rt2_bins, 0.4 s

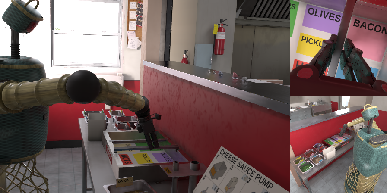R 737 39 114, 29 27 -92, 33 -93 -17, 19. Camera 825 -1534 630, -9 98 -17, 99 9 4

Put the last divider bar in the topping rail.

0 130 129 124 128 128 127 255
